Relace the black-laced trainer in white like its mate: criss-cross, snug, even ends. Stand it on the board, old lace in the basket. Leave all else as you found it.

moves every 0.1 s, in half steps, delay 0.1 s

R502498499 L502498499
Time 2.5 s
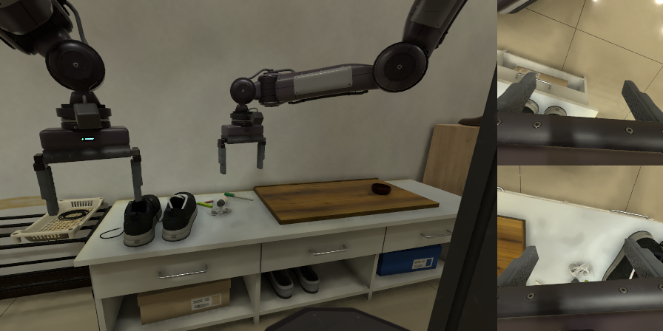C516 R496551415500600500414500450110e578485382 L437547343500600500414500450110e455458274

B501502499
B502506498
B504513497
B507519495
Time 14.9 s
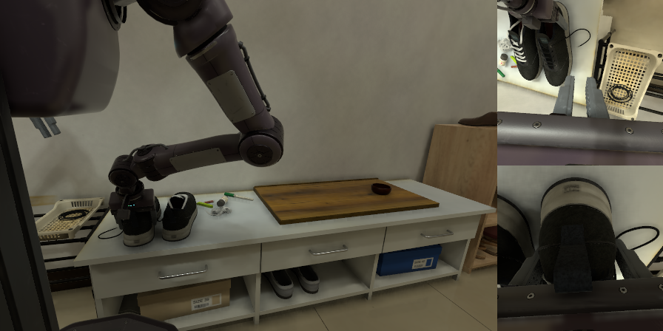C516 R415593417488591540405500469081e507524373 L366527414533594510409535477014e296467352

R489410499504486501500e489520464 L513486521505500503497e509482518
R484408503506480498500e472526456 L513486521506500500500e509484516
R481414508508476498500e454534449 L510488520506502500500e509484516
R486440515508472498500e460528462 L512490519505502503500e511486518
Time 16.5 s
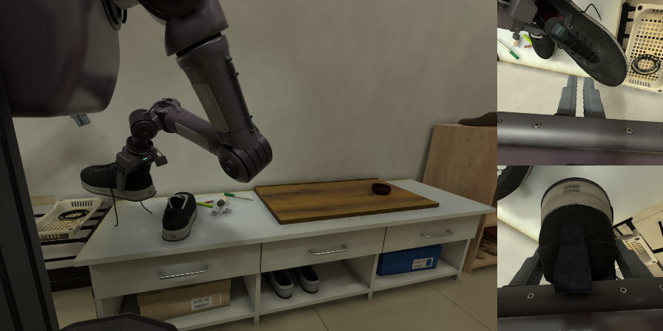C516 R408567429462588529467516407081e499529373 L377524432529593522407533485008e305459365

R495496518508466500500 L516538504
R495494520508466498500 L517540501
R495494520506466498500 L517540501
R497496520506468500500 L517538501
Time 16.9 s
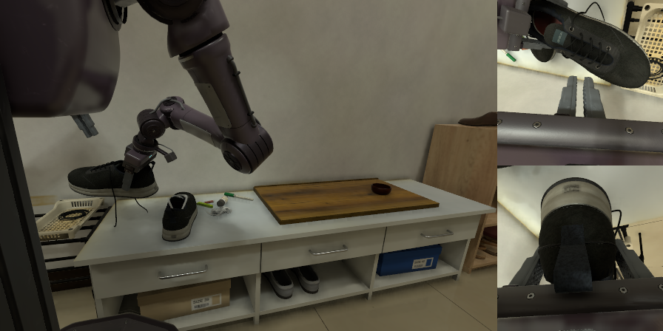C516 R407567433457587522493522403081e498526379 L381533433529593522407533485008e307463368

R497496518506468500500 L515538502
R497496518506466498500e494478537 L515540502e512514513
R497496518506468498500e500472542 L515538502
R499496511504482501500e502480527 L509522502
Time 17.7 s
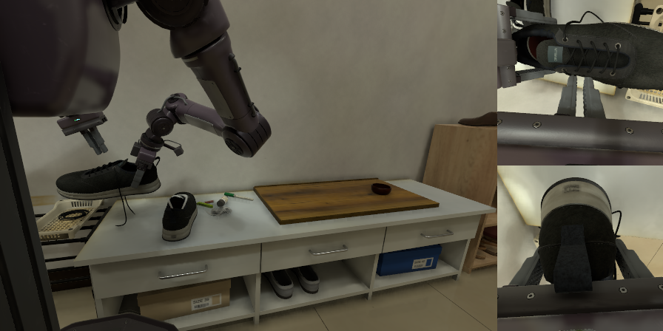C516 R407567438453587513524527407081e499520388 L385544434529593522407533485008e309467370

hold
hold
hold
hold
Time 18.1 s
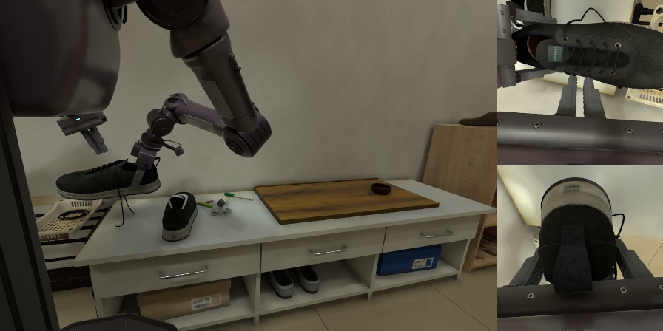C516 R407567438453587513524527407081e499520388 L385544434529593522407533485008e309467370

hold
hold
L509508489507482496500
L515518479516464489500
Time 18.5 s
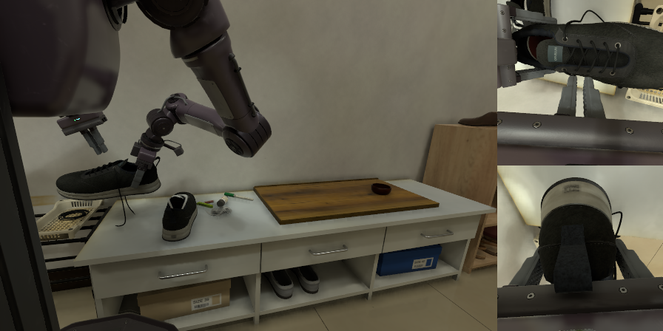C516 R407567438453587513524527407081e499520388 L385544434529593523407533483008e308468369

L515520473519458488500
L515518473519458488500
L517518474519458488500
L516518477519460488500e496578466
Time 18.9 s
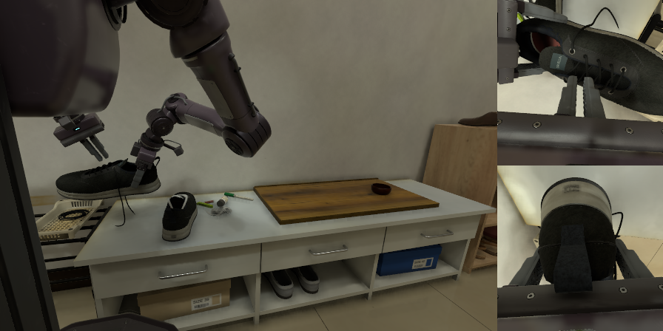C516 R407567438453587513524527407081e499520388 L388549428526585545420545461008e304477363

L513518480518462489500e504600457
L507520481516464491500e509584460
L508516491511476495500e510552476
L505514503e507530488
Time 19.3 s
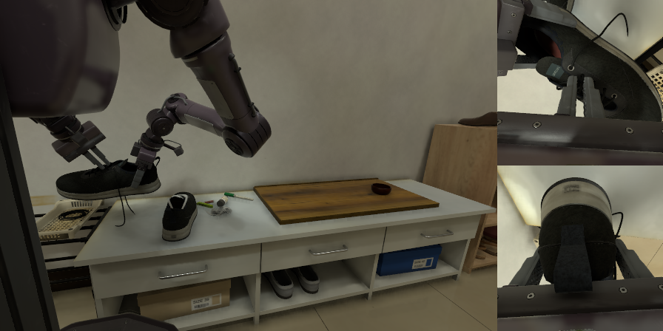C516 R407567438453587513524527407081e499520388 L391553424518577561437556447008e305494355

L503512510e507518494
L503512510500502500497e505516494
L502506506
R499494496499498502500
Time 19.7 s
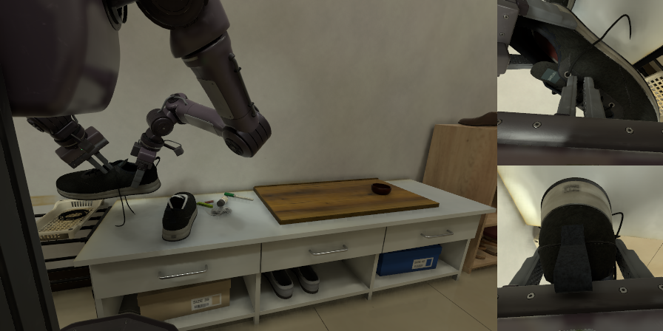C516 R407567439454588513524527407081e499520388 L392556426517577562438557446008e306498354

hold
L500502500
hold
hold
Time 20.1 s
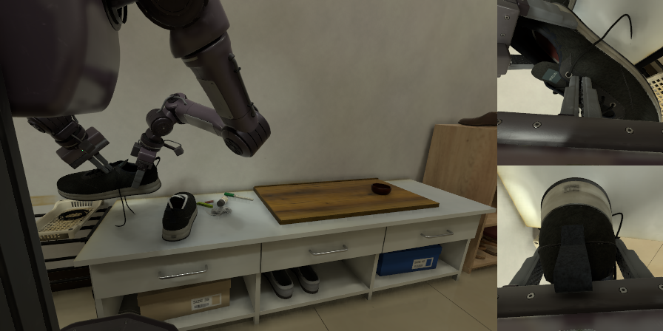C516 R407567439454588513524526407081e498520388 L392556426518577562438557447003e306497354

hold
L500502500501500502496
hold
hold
R497492497 L496494499498502501500
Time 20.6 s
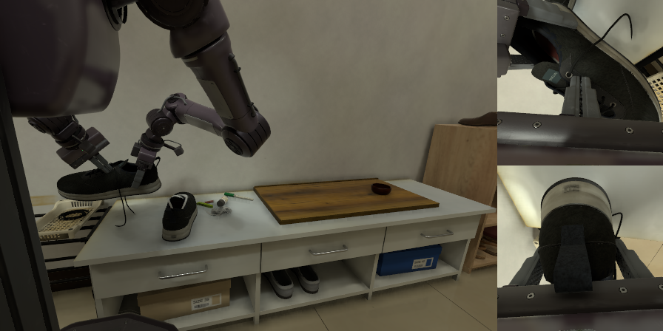C516 R407567439454588513524526407081e498520388 L392556426517576562437557447001e306498354

L490486503496504501500e501504496
L482484511491516505500e502504499
L474488518484528511500
L467488522482532511500
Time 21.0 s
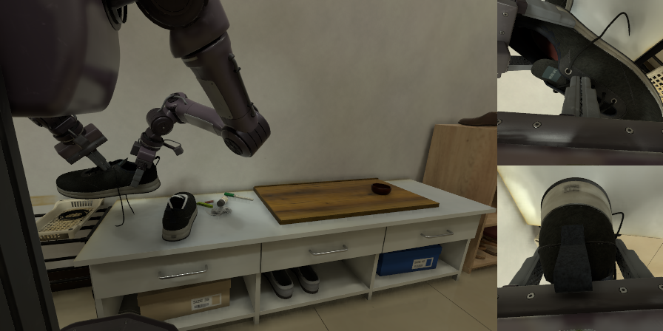C516 R406567439453588513523526406081e498520388 L389553428521581554429551451001e306497354

L469488522482530511500
L472490527486524508500
L479490529489516505500
L489492518
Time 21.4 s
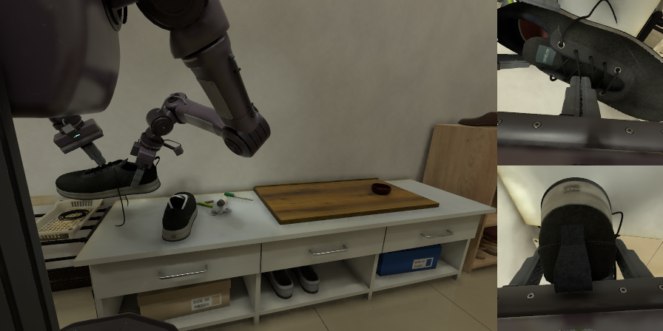C516 R406567439453587512524526407081e498520388 L383552434525588540418542460001e307492360

L495496506
L498498501501500502500
hold
hold
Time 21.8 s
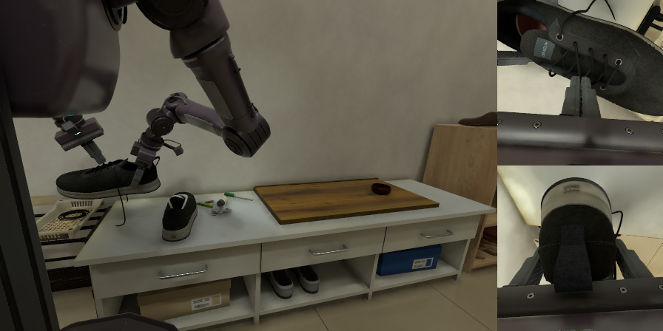C516 R406566439453587512524526406081e498520388 L383551434525589539418541461001e308492361

hold
hold
hold
L498496501502500501515
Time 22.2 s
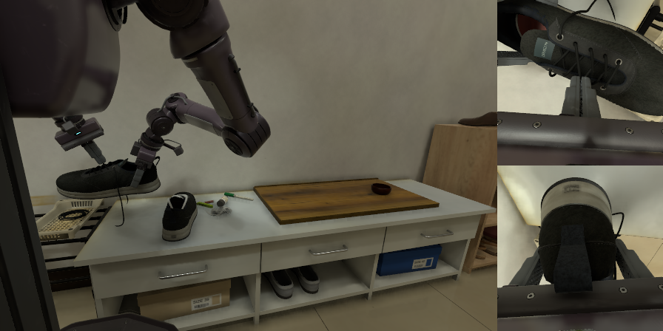C516 R406567439453587512524526406081e498520388 L383552434525589539418541460001e308492361

hold
hold
L498498501502498499500
hold
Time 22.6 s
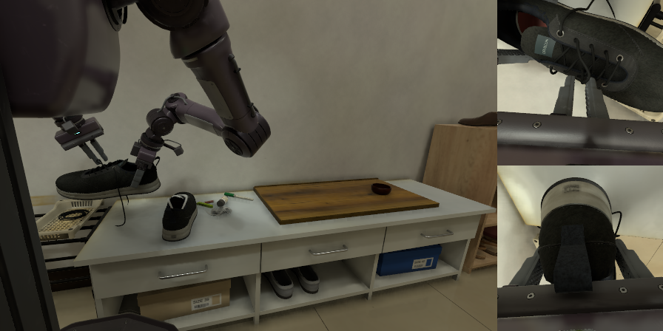C516 R407567438453588512525526407081e498520388 L383551435525588540418541461016e308492360

L502482493500502500500
L505458488499504502497
L507458490495516504500
L509478495491530505500
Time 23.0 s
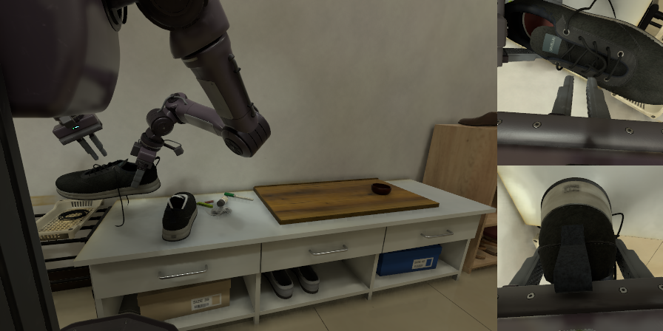C516 R407567438453588512525526407081e498520388 L384545433526589537415539465014e308489362

L508492500487536506497e518476532
L508496500487536506500e517460537
L506494500491526505497e512464528
hold
